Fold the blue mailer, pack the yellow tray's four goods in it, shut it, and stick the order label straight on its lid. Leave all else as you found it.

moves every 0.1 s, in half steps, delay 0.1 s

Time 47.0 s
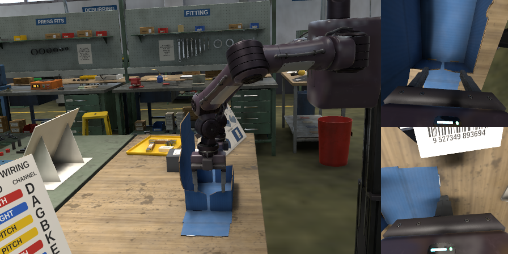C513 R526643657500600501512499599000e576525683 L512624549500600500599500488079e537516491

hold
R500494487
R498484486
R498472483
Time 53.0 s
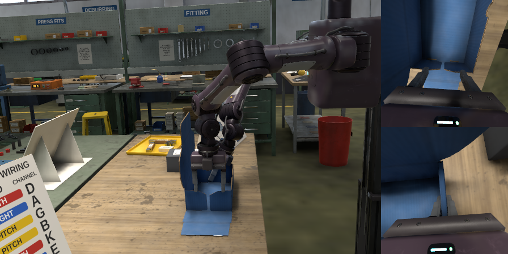C513 R515640615458591506513500599011e566532670 L512624549500600501599500488079e537516492

R504540501e507526498
Re504520495
hold
hold
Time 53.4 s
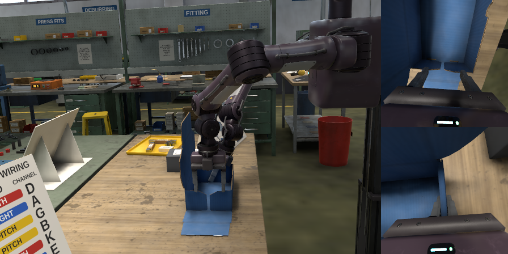C513 R515640615459591505513500599011e567533671 L512624549500600501599500488079e537516492

R503536502
R503526500
R500504497
R498494496
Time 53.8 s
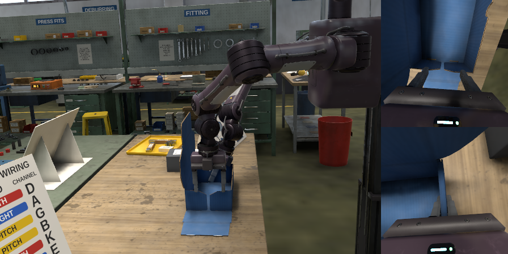C513 R516640615460591505513500599011e567534671 L512624549500600501599500488079e537516492

R498494496
hold
R499498494500498503500
R499502494
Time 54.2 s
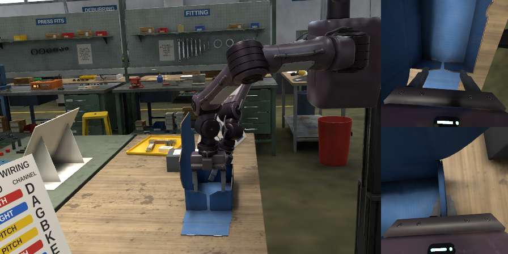C513 R515639616459591505512500599009e567533671 L512624549500600501599500488079e537516491

R501508496
R501512496
R502518497499500502496
R502524497
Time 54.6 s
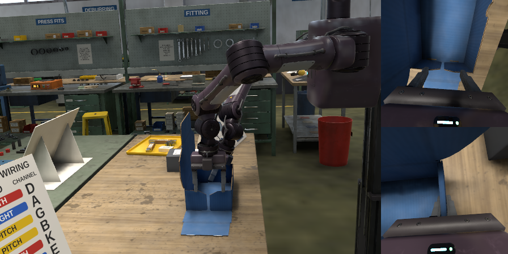C513 R515639616458591505513500599009e567534671 L512624549500600501599500488079e537516491

R504528498500498500497
R503530500502498501508
R504534501
R504536501
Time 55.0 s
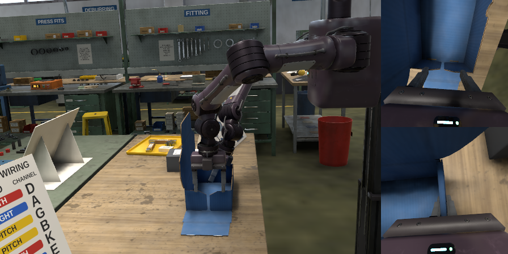C513 R515640615459591506512499599009e567534671 L512624549500600501599500488079e537516492

R504536501500498503490
hold
R502534501
R502534501501500506509
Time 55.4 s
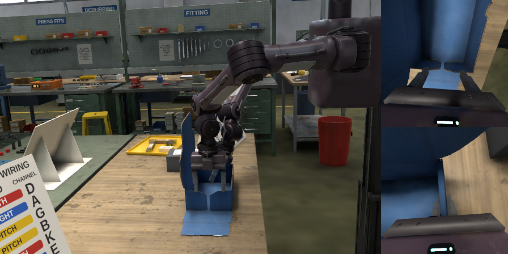C513 R516640615460592505512500599010e567534671 L512624549500600501599500488079e537516492

hold
hold
R502534501500498507490
hold
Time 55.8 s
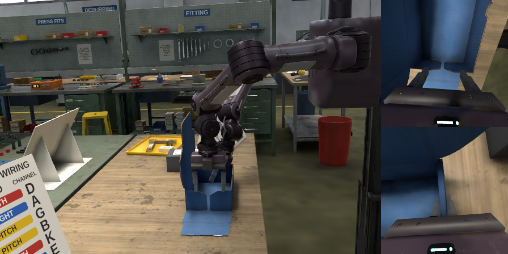C513 R516640615460592505512500599010e567534671 L512624549500600501599500488079e537516492

R502534501501500506509
hold
hold
R502534501501498506490
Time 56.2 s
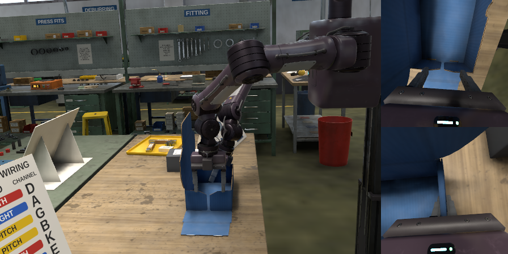C513 R516640615460592505512500599009e567534671 L512624549500600501599500488079e537516492

Re498510493
R502534501501498506509
hold
hold
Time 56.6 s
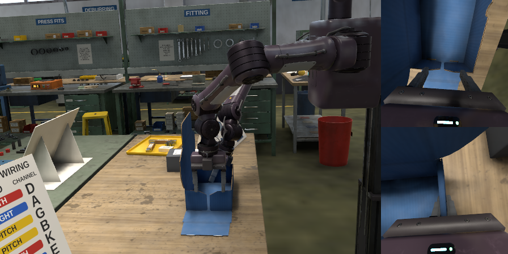C513 R516641615460592505512500599009e567534671 L512624549500600501599500488079e537516492

R502534501500498507490
hold
R502534501501500506508
hold
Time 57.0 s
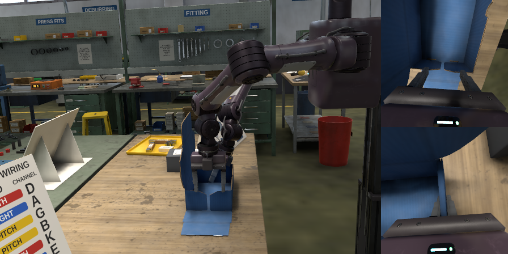C513 R516641615460592505512500599010e567534671 L512624549500600501599500488079e537516492

hold
hold
hold
hold
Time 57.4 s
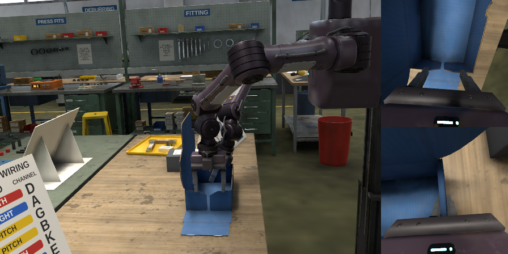C513 R516641615460592505512500599010e567534671 L512624549500600501599500488079e537516492

hold
R502534501501498506492
L504514491
L505494484
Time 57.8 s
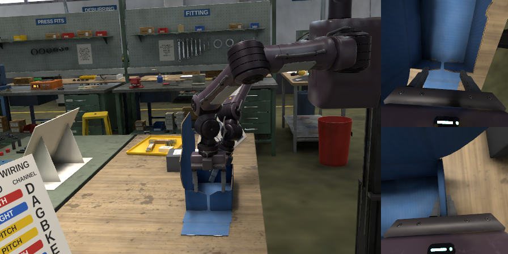C513 R516641615461592505512500599010e567534671 L512624549500600501599500488080e537516492

R502532501 L502472474499498502500
R502520501 L496470462500486503500
R502510501 L495488446499470502460
R502508501 L496508442500458500460
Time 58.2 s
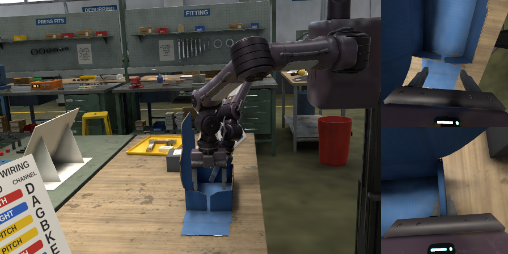C513 R516641615461592505512500599009e567534671 L512620540500600500600500500080e540514483

L498520443500452500460e515510466
Re498502496 L499524442500448500500e517512470
L498524443500446500460e519516469
R502508501 L496526442500448500460
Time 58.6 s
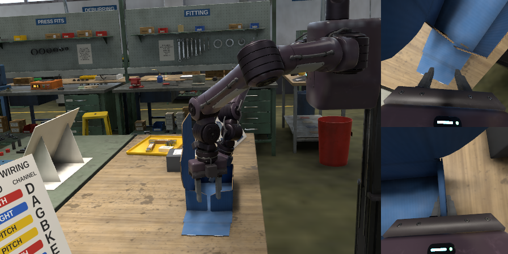C513 R516640615460592505512500599009e567533671 L511625527500600500592500539040e545516474

R502508501501500506500 L496528442500448500460
L495524444500448500500
L497526445500448500500
L497526448499448502500
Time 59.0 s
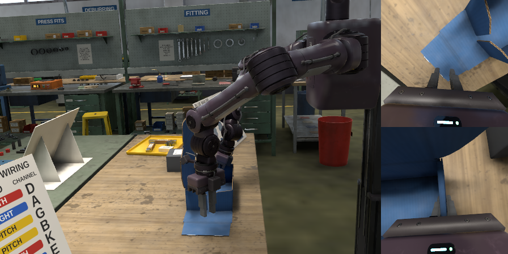C513 R516640615460592505512500599009e567534672 L509631515500600500569500572011e550520468

L497530448499448502500e516514485
L497536458500448500500e510518493
L499540472500448500500e504524501
L501534488500448500500e497522508
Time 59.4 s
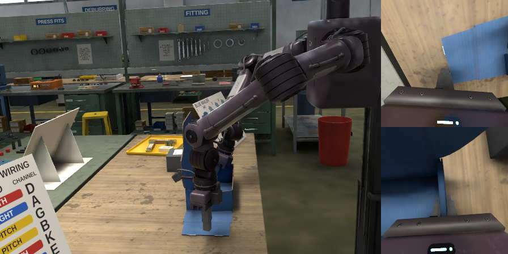C513 R516640615460592505512500599009e567533671 L508639505500600500535500594000e553525465

L501524498500452500500e496518509
L502516504500470500500e496518509
L502512507
L502506514
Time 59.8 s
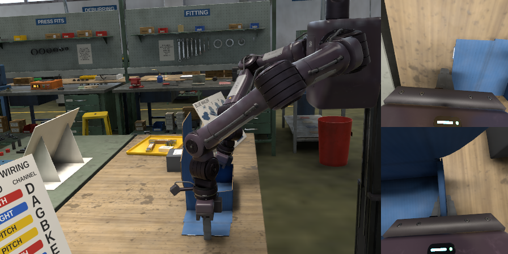C513 R516640615460592505512500599009e567533671 L508643505500600500512500599000e553528466

L504500518
L504500515
hold
hold
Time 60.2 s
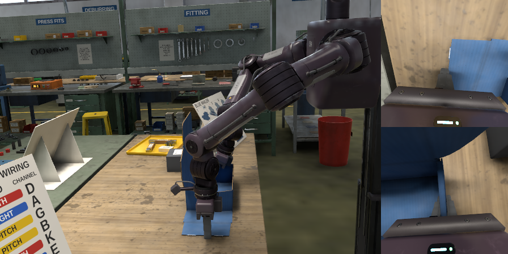C513 R516640615460592505512500599009e567533671 L508643507500600500512500599000e552528467

L502492504
L504482505
L502470507
L503462512
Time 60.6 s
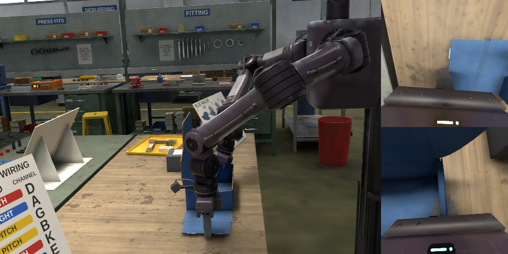C513 R516640615460592505512500599009e567533671 L509640507500600500512500599000e553527466

L504456521
L506454529
L505456539
L507460550
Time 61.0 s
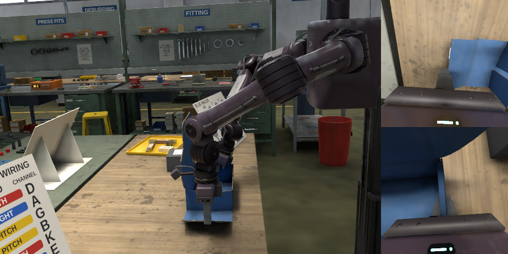C513 R516640615460592505512499599009e567533671 L509630511500600499511501599000e552523465

L508470556e483492520
L510478560e478492526
L510490563
L509494552
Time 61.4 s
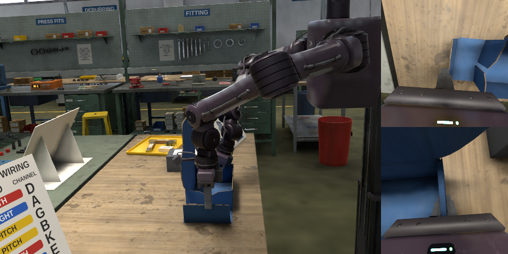C513 R516640615461592505512500599009e567533671 L510625523500600500512500599000e549522470

L502482507508500499500
L497470460516500499500
L495478436518500499500
L495496434518500499500
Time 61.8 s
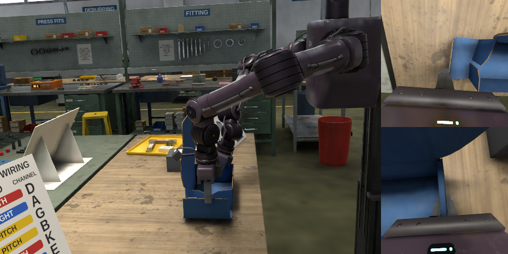C513 R516640615460592505512500599009e567533671 L510621518501600509512491599000e555520462

L495518441518500499500
L496536452518500499500
L496548472517500498500
L499554494517500498500e494520508
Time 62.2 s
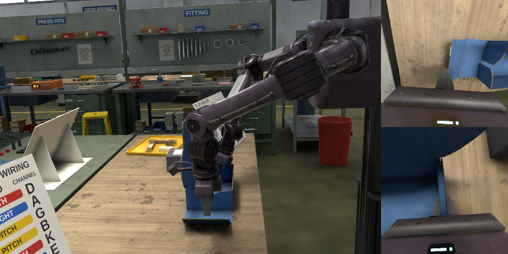C513 R516640615460592505512500599009e567533671 L508628507503597523512477597000e561523457

L505544526518500499500
L507524550516500499500
L510500570510500500500
L511480578504500501540
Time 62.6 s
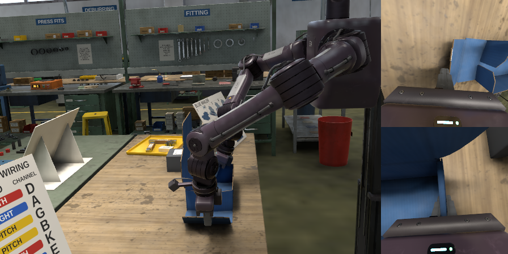C513 R516640615461592505512500599009e567533671 L510634517504594534511466593000e559527459

L509458564500500500540
L507444543498500499540
L506444532494500501540e488476506
L506452532487500500540
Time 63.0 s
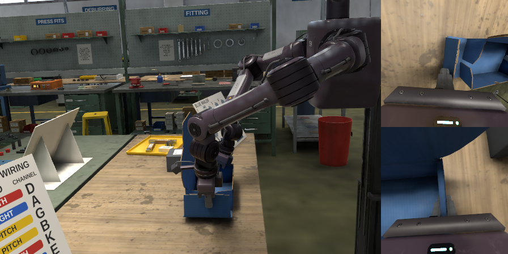C513 R516640615460592505512500599009e567533671 L511624527504595532511468594007e558523460

L504460541478500503540
L504468551469502504540
L507478563465502503528
L508488569468500503500
